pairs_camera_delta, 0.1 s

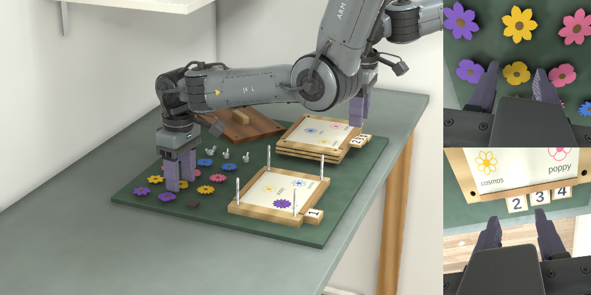R 310 -69 1667, 1 91 42, 41 -38 83, 46. L -87 69 1562, 1 91 41, 54 -35 77, 47. Base. Camera 737, -1 -91 -41

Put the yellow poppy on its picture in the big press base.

R: rotation rx=+0.0 ry=+0.0 rz=-0.1 | L: position x=+0 y=+0 z=+0 grip=-14 | base forward=+0 left=+0 turn_left=+0.0
